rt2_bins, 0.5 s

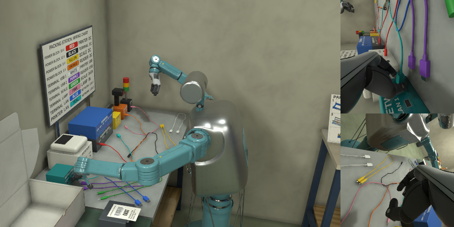R 491 -397 198, 23 12 -96, -50 87 -1, 12, tips 18 28 107, 17 66 108, 7 44 74. L 673 374 35, 68 -7 -73, 10 100 0, 3, tips 18 -38 123, 15 -66 125, 7 -45 63. Base. Camera -12 1639 974, 17 -90 -40, -98 -20 4

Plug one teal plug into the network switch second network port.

0 128 128 128 128 128 128 221 128 128 128 128 128 128 128 128 128 120 126 129 128 128 145 231 128 132 128 128 124 128 128 128 128 128 128 128
